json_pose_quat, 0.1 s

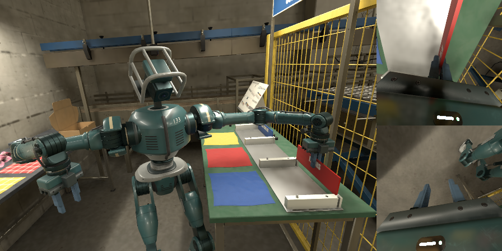R 299 -373 156, -1 0 -100, -75 66 1, 46. L 393 605 92, -1 0 -100, 36 93 0, 4. Base. Camera 930 -161 559, -90 31 -30, 34 94 -7
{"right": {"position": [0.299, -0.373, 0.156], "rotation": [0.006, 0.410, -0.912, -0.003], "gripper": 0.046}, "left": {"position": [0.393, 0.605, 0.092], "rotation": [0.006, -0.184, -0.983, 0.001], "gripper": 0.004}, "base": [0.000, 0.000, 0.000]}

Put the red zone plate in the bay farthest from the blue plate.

{"left": {"position": [0.393, 0.604, 0.091], "rotation": [0.000, -0.184, -0.983, 0.001], "gripper": 0.001}}
